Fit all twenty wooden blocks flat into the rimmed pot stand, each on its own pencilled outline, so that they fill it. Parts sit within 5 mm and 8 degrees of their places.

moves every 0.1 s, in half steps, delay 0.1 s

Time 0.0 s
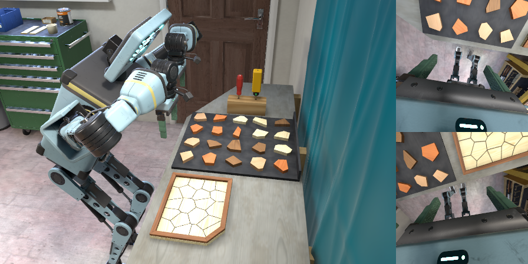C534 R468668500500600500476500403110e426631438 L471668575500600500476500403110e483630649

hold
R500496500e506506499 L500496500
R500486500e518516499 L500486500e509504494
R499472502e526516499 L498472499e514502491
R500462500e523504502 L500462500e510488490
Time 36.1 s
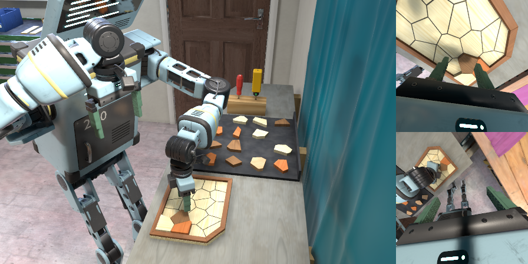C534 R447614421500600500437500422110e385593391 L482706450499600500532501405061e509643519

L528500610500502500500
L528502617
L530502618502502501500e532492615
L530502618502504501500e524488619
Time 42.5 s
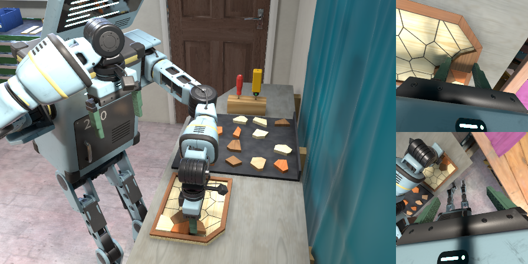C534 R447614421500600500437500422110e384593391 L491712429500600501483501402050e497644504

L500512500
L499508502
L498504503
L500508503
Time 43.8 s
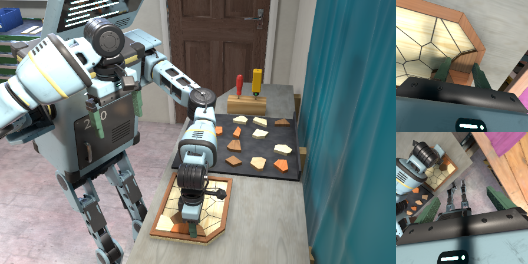C534 R447614421500600500437500422110e384593391 L491716430501600501483501401054e496647504

hold
L500488500
L500468500
L504456508501504498500
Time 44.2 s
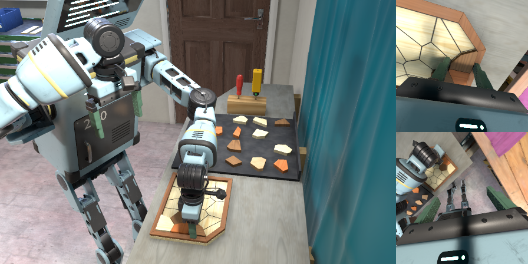C534 R447614421500600500437500422110e384593391 L491715430501600501483501401056e497645504

L508458523500510500500e529470521
L518470550502518501484
L530486581502530501500
L536498606502538501500
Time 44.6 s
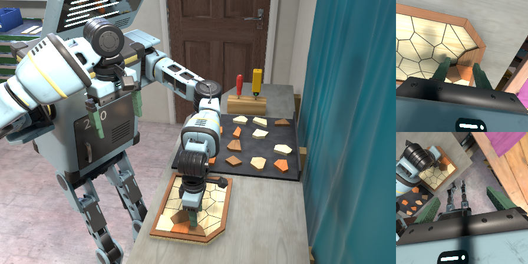C534 R447614421500600500437500422110e384593391 L493707438502600501473501404040e507641514

L540500618502542501500
L541502624502542501500e557488619
L543502628502544501500e546484623
L543500628503544502500e535486625
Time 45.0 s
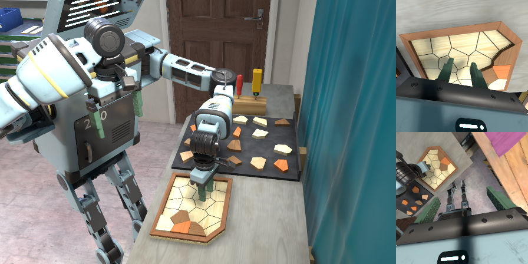C534 R447614421500600500437500422110e384593391 L501707460502600500447501415040e517639533

L543500628503544502500e525486628
L543502628503544502500e514488629
L544500629502544501500e500486632
L544500626502542501500e489484631
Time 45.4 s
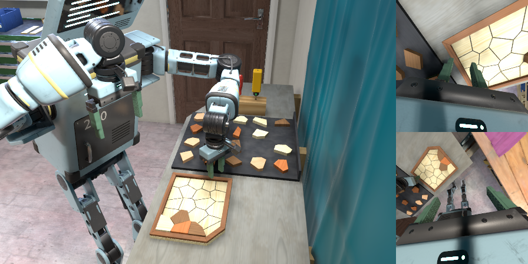C534 R447615421500600500437500422110e385593391 L510707489501600501422501437040e523636562

L543502628502542501500e478484628
L543502628502544501500
L542500625502544501500
L544502626502542501500
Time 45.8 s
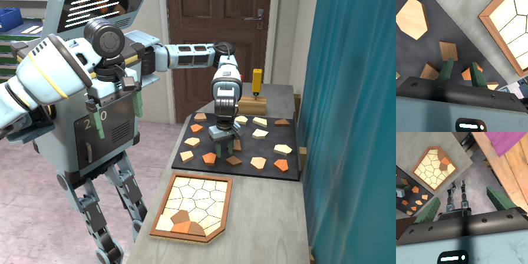C534 R447615421500600500437500422110e385593391 L519707517500600500406501466040e518633590

L543506628502542501500
L541512627502544501500
L541518627502544501500
L538520614503540500500
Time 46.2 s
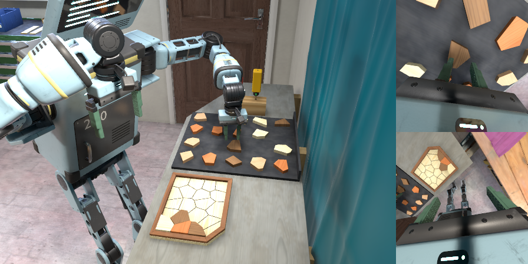C534 R447614421500600500437500422110e384593391 L528708545500600501400500498040e505631614

L532518595503534500500
L524514569500524500500
L514508538500514500500
L505502516
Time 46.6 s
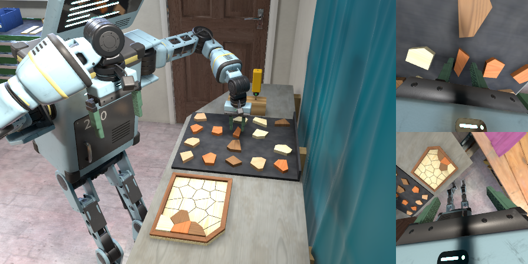C534 R447614421500600500437500422110e385593391 L534712566500600501403500523040e495629624

L502500504
hold
hold
hold
L498510496497502500500
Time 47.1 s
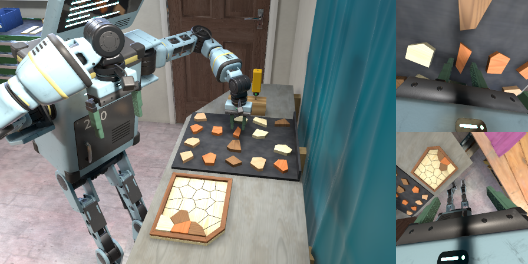C534 R447614421500600500437500422110e385593391 L535712568500600501403500525040e494629625

L496518492
L498520493
L500518497
L500510500498500499500
